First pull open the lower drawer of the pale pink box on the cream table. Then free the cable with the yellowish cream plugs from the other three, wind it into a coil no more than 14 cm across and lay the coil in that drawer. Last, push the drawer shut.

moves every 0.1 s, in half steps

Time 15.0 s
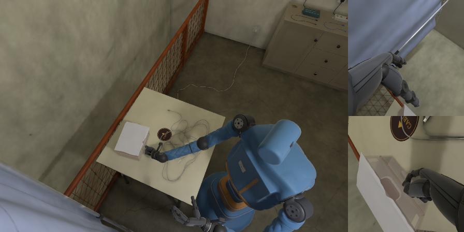C559 R450888414406508533521591537000t536577594i530610621m506540565r487537559e560841402 L517791297452495588584527547096t517513622i529394623m506393625r482393621e624843251

R507496499
R508496497i500498501
R511496496
R511496496
R511494496
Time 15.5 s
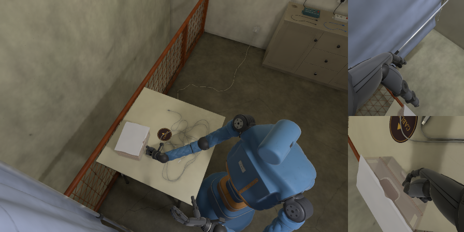C559 R452888414406508533521591537000t536577594i530610621m506540565r487537559e562843403 L517791297452495588584527547096t517513622i529394623m506393625r482393621e624843251

R512496497
R514496498
R515496496i500497500
R515496496
hold
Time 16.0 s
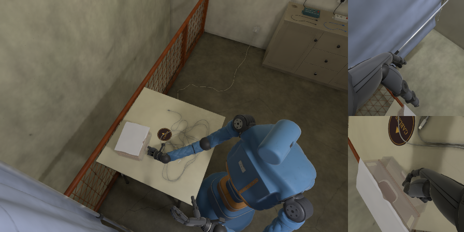C559 R455888413406508533521591537000t536577594i529609620m506540565r487537559e565845403 L517791297452495588584527547096t517513622i529394623m506393625r482393621e624843251

Ri500497501
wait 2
R505494498
R510494498
R515498496
R521496494i500499501
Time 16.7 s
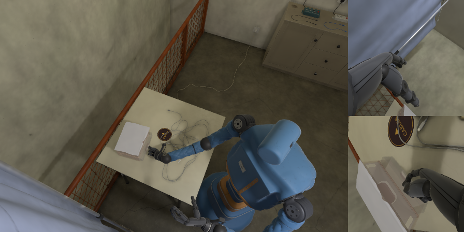C559 R457888412406508533521591537000t536577594i529608621m506540565r487537559e567846403 L517791297452495588584527547096t517513622i529394623m506393625r482393621e624843251

R525496494
R529496492i500500501
R536498491i500501500
R541498489
R544498488i500501500
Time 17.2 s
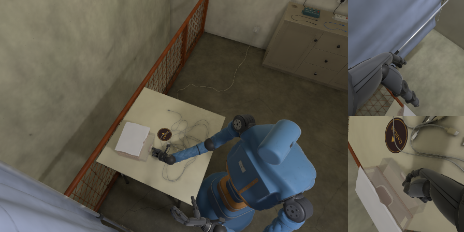C559 R465889410406508533521591537000t536577594i530611621m506540565r487537559e575851404 L517791297452495588584527547096t517513622i529394624m506393625r482393621e624843250

R544496488i500499500
R544498488
R542498487e530512506
R538498490
R532496493
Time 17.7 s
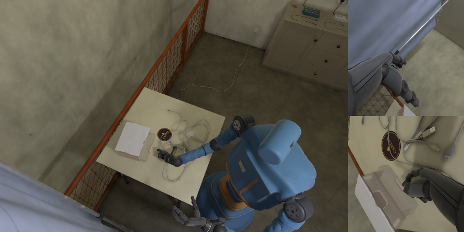C559 R476888407406508533521590537000t536577594i529610621m506540565r487537559e585855405 L517791297452495588584527547096t517513622i529394624m506393625r482393621e623843250

R527496491
R523498494
R517498497
R512498497
R507502499
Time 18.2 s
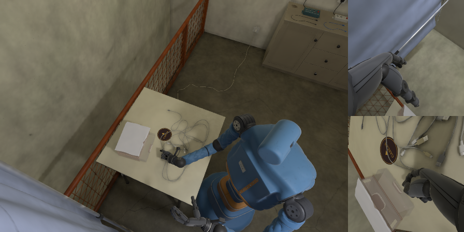C559 R481888405406508533521590537000t536577594i529610621m506540565r487537559e589856405 L517791297452495588584527547096t517513622i529394623m506393625r482393621e623843250

R503504499
R502506501
R503506499
R507504499
R515500496
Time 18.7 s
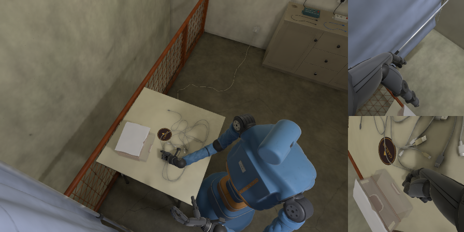C559 R482891405406508533521590537000t536577594i529610621m506540565r487537559e590857405 L517791297452495588584527547096t517513622i529394623m506393625r482393621e623843250

R522496495
R525496494
R517496497
hold
hold
hold
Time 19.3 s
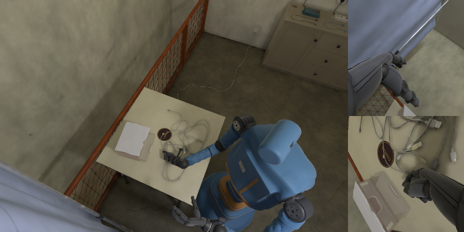C559 R486890404406508533521590537000t536577594i529610621m506540565r487537559e594858405 L517791297452495588584527547096t517513622i529394623m506393625r482393621e623843250

hold
R494492495501494503500
R485486490501486507500
R477480484503476512500
R470476479504470515500e491496536
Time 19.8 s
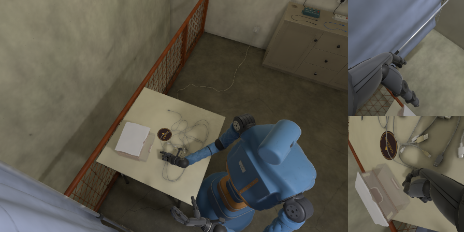C559 R482887400402502520510591541000t536577594i529610621m506540565r487537559e593857408 L517791297452495588584527547096t517513622i529394624m506393625r482393621e623843250

R469472476506468516500e485494548
R472468475507468517500e487492545
R477468473508466520500
R480464472508466520500
R485464472511468519500
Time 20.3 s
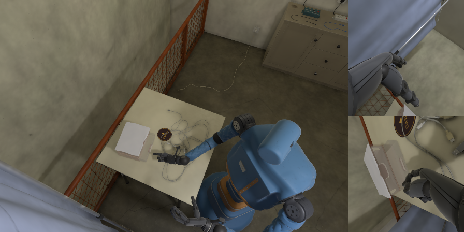C559 R474878392402484490481587546000t536577594i529610621m506540565r487537559e591856419 L517791297452495588584527547096t517513622i529394623m506393625r482393621e623843250

R490464471513468520500
R494466471513468520500
R499466470513470520500
R503464470513470520500
R508464470514470522500
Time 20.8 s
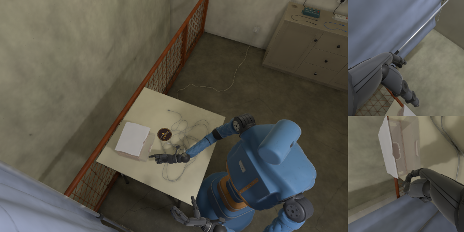C559 R474869383413470460453575546000t536577594i529610621m506540565r487537559e591854427 L517791297452495588584527547096t517513622i529394623m506393625r482393621e623843250

R511464472515472523500
R513464473514474522500
R514458476513474524500e499494520
R513454478512474526500
R512452479514476527500
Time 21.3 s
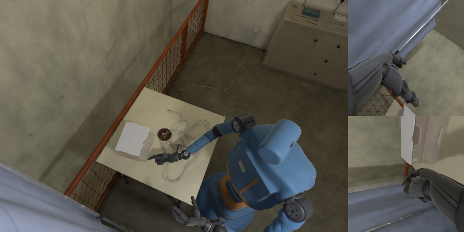C559 R477858375435459436427555540000t536577594i529610621m506540565r487537559e591852432 L517791297452495588584527547096t517513622i529394623m506393625r482393621e623843250

R512450484516478526500
R511446487518478527500
R507446490519480529500
R506452492522482528500
R506460492524484523500
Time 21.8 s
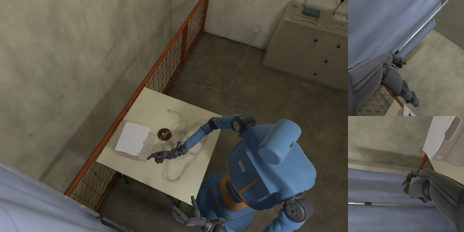C559 R480846371458460418410528533000t536577594i529610621m506540565r487537559e584845443 L517791297452495588584527547096t517513622i529394623m506393625r482393621e623843250

R507464495527486522500
R507470495529486523500
R507478495530486521500
R506484496531488518500
R508490497532488516500
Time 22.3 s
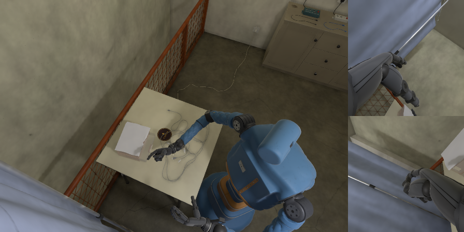C559 R482841369474476406404505526000t536577594i529610621m506540565r487537559e576835452 L517791297452495588584527547096t517513622i529394623m506393625r482393621e623843250

R508496497534488517500
R506504501535490515500
R505510504535492510500
R504512506536492509500
R503514508536492509500
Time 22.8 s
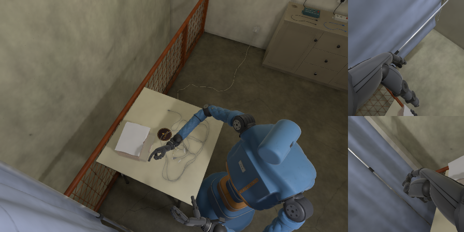C559 R483845370484509402402485514000t536577594i529610621m506540565r487537559e571825459 L517791297452495588584527547096t517513622i529394623m506393625r482393621e623843250

R502520514537494507500
R501526521538496505500
R500526522538496503500
R498526526539498501500
R496528531539500501500
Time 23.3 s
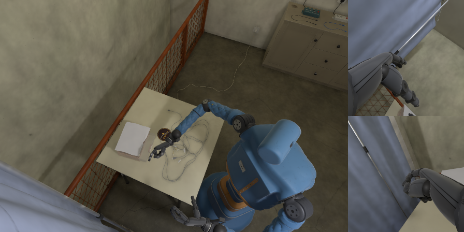C559 R482854377487543411402478504000t536577594i529610621m506540565r487537559e569816463 L517791297452495588584527547096t517513622i529394624m506393625r482393621e623843251

R496530536538500499500
R497530538538502499500
R497528543538502499500
R498530550538504496500
R495526556538506496500
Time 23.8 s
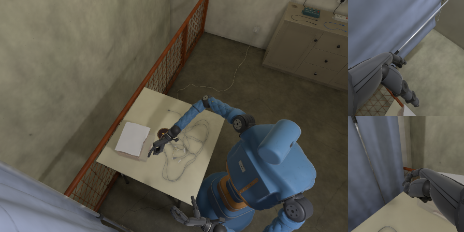C559 R480864390486572432402480499000t536577594i529610621m506540565r487537559e568809467 L517791297452495588584527547096t517513622i529394624m506393625r482393621e623843250

R497526556538506494500
R496524558538508494500
R498522564538510496500
R499518566536510495500
R500514569537512493500
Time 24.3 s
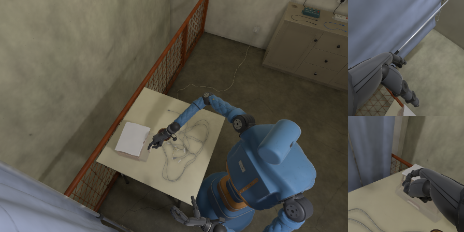C559 R479872409486591462401485501000t536577594i529610621m506540565r487537559e569805469 L517791297452495588584527547096t517513622i529394623m506393625r482393621e623843250

R501512572537512493500
R502508572536514495500
R504504573536514495500
R503504566534514494500
R501514556529512494500
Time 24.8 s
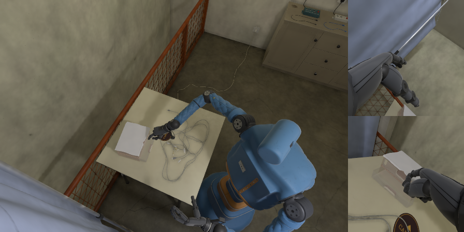C559 R479875429489599495401489510000t536577594i529610621m506540565r487537559e569801471 L517791297452495588584527547096t517513622i529394623m506393625r482393621e623843250

R499538538520508496500
R495560520
R494566508
R494558504
R497548501
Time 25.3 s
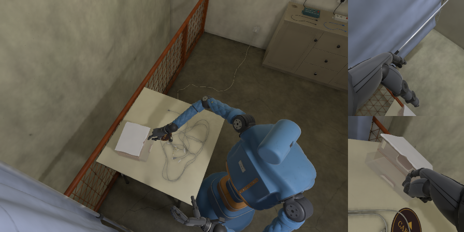C559 R477891434490600501401490511000t536577594i529610621m506540565r487537559e568811466 L517791297452495588584527547096t517513622i529394623m506393625r482393621e623843250

R500540500
R503536499
R503530499
R503516499
hold
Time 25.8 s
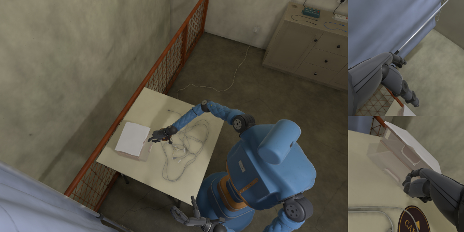C559 R477899434490599501401490511000t535578593i529610621m506540565r487537559e568817462 L517791297452495588584527547096t517513622i529394623m506393625r482393621e623843250

hold
Rt500499502
hold
R513496495
R524498492
R536496491
R545496486
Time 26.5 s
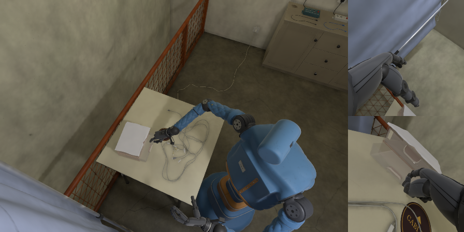C559 R481899433490599501401490511000t536577595i530610621m506540565r487537559e570816464 L517791297452495588584527547096t517513622i529394623m506393625r482393621e623843250

R554498484t500500499
R557496483
R554496484
R547496485
R537494489
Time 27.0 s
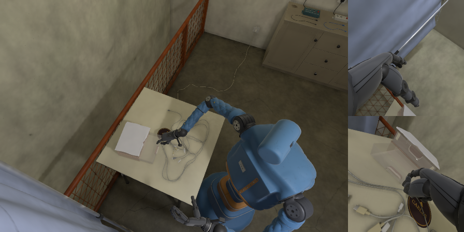C559 R495899429490599501401490511000t535577594i530610621m506540565r487537559e576813469 L517791297452495588584527547096t517513622i529394624m506393625r482393621e623843250

R526490493
R512480497
R503468499
R501450498
R506440496500496500500
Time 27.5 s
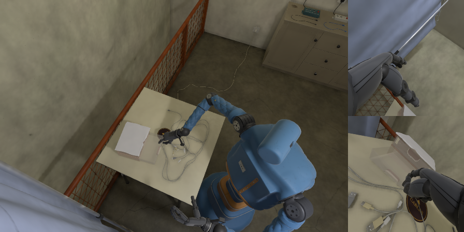C559 R498892428490599501401490511000t535577594i530610621m506540565r487537559e576808472 L517791297452495588584527547096t517513622i529394623m506393625r482393621e623843250

R514456494501484498500
R520478492502472496500
R522490491502464496500
R523490489502462496500
R526490488502462496500
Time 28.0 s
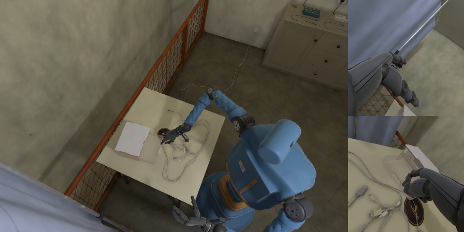C559 R502886426492600500401492486000t535577594i530610621m506540565r487537559e576797476 L517791297452495588584527547096t517513622i529394623m506393625r482393621e623843250

R526492488500462496500
R524492487500462496500
R523492489502462496500
R526492488502462496500
R528492489503464495500
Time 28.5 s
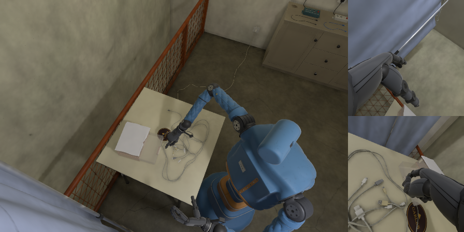C559 R509885423496600499413496451000t535577594i530610621m506540565r487537559e576791477 L517791297452495588584527547096t517513622i529394624m506393625r482393621e623843250

R526492488501464494500
R523492489500466496500
R518492491501472498500
R517494493501478498500
R512496493501486498500
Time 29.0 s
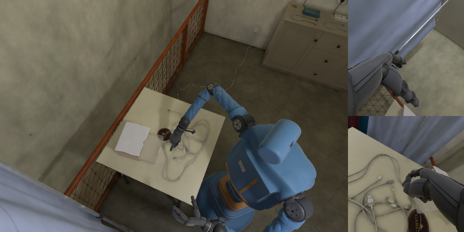C559 R514884421500600500430500429000t535577594i530610621m506540565r487537559e576788478 L517791297452495588584527547096t517513622i529394623m506393625r482393621e623843250

R506496496
hold
hold
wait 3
R505498498
hold
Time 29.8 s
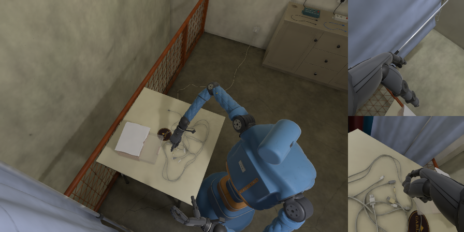C559 R514884420500600500431500427000t535577594i530610621m506540565r487537559e576788478 L517791297452495588584527547096t517513622i529394623m506393625r482393621e623843250

hold
hold
Rt500496506
Rt497476522i500498502m500501503r500501501
Rt492448531i500497503m500501505r500501503
Rt485426522i499496503m500502508r500502506
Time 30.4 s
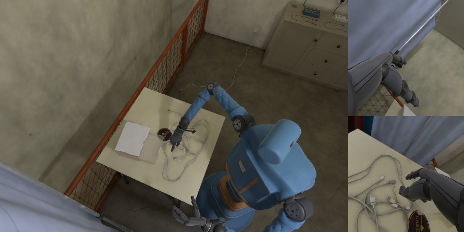C559 R514884420500600500431500427016t531542622i529608623m506541568r487538561e576788478 L517791297452495588584527547096t517513622i529394624m506393625r482393621e623843250

Rt485441508m500502507r500502506
Rt489460497m500502505
Rt495480495r500501502
Rt498490497m500501501
hold
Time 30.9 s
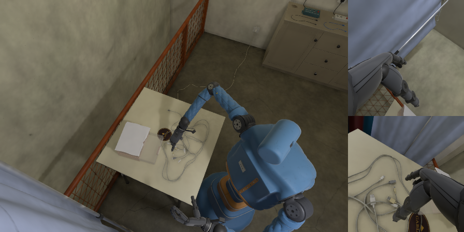C559 R514884420500600500431500427071t517487622i529605623m506544575r487540567e576788478 L517791297452495588584527547096t517513622i529394623m506393625r482393621e623843250

hold
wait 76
R503510499t499509502i499492502
R503524499t500515502i499487502
R504530497t500516498i499485499
R504528497t500512494i499489495
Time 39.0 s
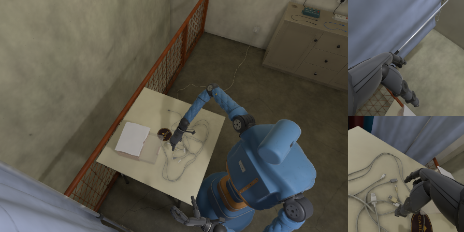C559 R514888420500600500431500427050t517501623i528592625m506544575r487540567e575791477 L517791297452495588584527547096t517513622i529394624m506393625r482393621e623843250

R503528499t500511487i499490489
R503528499t500511487i499489486
R504526497t500511491i499489490
R504522497t500510496i499490495
R503512499t500509499i499491499
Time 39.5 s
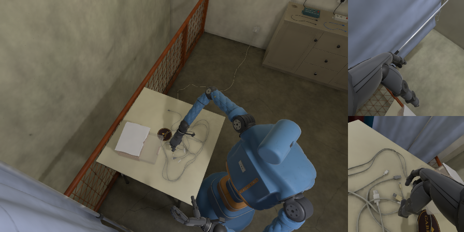C559 R515896420500600500431500427025t517518609i527575610m506544575r487540567e574798475 L517791297452495588584527547096t517513622i529394624m506393625r482393621e623843250

R503502499t500504499
Ri499495500
hold
Rt500501500
Rt500503500
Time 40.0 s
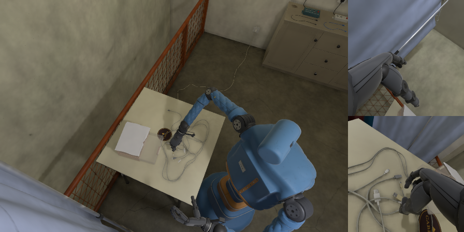C559 R515897420500600500431500427014t517524608i526566609m506544575r487540567e574798475 L517791297452495588584527547096t517513622i529394624m506393625r482393621e623843250

R501496498t500504500
Rt500502499i500496498m500500499
Rt500501500i500499500m500500501
Rt500502499i500498499m500500499
Rt500501501i500502501m500500501
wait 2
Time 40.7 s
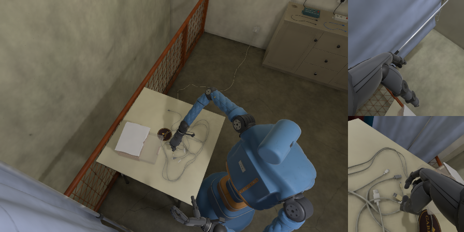C559 R514897420500600500431500427010t517528608i526565609m506544575r487540567e574798475 L517791297452495588584527547096t517513622i529394623m506393625r482393621e623843250

hold
Rm500500499e509514500
Re517522502
Re517522502
Re517520502
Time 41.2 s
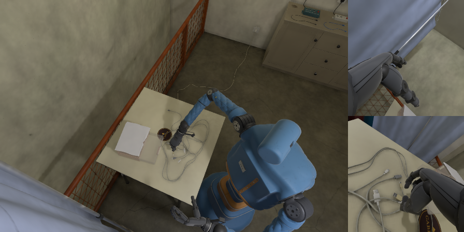C559 R515897420500600500431500427010t517528608i526565609m506544575r487540567e577801475 L517791297452495588584527547096t517513622i529394623m506393625r482393621e624843250

Re520524501
Re522528500
Re523532498
Re529538496
Re532544493
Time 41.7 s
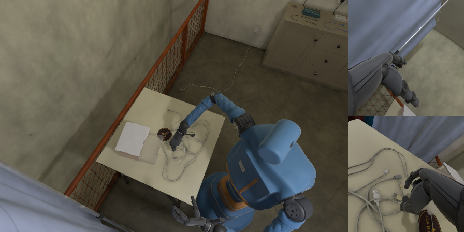C559 R514897420500600500431500427010t517528608i526565609m506544575r487540567e583809475 L517791297452495588584527547096t517513622i529394623m506393625r482393621e623843250

Re535550488
Re537552484
Re536556480
Re537558474
Re535560468
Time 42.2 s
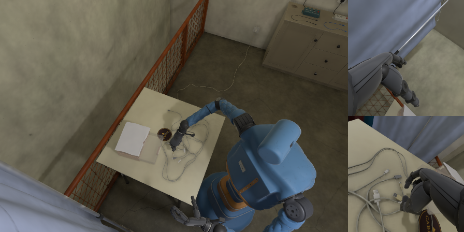C559 R514897420500600500431500427010t517528608i526565609m506544575r487540567e594823471 L517791297452495588584527547096t517513622i529394623m506393625r482393621e623843250

Re532560462
R503498499e530560457
Re526558451
Re523556444
Re517554442
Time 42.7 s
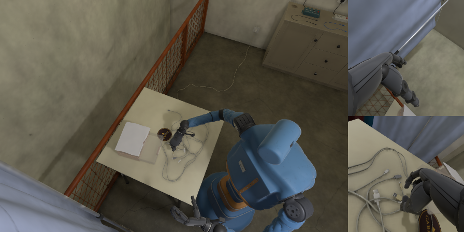C559 R514897420500600500431500427010t517528608i526565609m506544575r487540567e602838459 L517791297452495588584527547096t517513622i529394623m506393625r482393621e623843250

R503498499e513550437
Re507546435
Re504542433
Re499536437
hold
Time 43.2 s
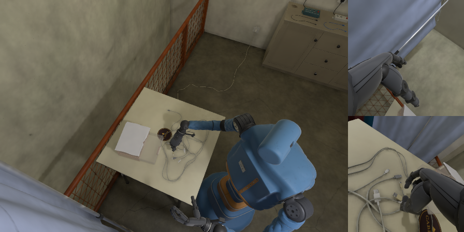C559 R515897420500600500431500427010t517528608i526565609m506544575r487540567e605851441 L517791297452495588584527547096t517513622i529394624m506393625r482393621e623843250

hold
hold
hold
hold
R501512498
R500526496
